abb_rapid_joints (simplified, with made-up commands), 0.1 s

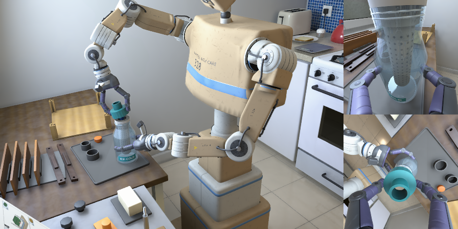R joints 117 6 -127 71 -59 50 -160, 432 -126 236, -21 18 -96, 72 -63 -28, 61, tips 0 -41 146, 0 37 146. L joints 25 6 -50 80 -24 -13 111, 424 -113 88, 40 -85 -34, -91 -42 0, 82, tips 0 51 146, 0 -48 146. Torso joints 528. Base. Camera 759 990 773, -40 -80 -45, -88 47 -4
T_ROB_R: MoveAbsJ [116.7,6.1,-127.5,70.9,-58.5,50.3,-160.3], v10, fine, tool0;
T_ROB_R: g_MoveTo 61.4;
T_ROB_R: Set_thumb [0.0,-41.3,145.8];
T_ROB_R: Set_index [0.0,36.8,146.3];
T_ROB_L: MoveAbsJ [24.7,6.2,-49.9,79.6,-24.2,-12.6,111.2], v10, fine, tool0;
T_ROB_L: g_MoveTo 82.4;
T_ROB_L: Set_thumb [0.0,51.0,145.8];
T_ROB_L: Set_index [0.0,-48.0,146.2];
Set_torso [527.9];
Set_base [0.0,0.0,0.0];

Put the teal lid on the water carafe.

T_ROB_R: MoveAbsJ [115.0,6.4,-127.3,71.4,-57.6,48.3,-159.7], v100, fine, tool0;
T_ROB_R: g_MoveTo 46.5;
T_ROB_R: Set_thumb [0.0,-5.8,136.0];
T_ROB_R: Set_index [0.0,-12.3,126.3];
T_ROB_L: MoveAbsJ [24.7,6.2,-49.9,79.7,-24.2,-12.6,111.2], v10, fine, tool0;
T_ROB_L: g_MoveTo 67.5;
T_ROB_L: Set_thumb [0.0,13.9,139.0];
T_ROB_L: Set_index [0.0,4.4,130.3];
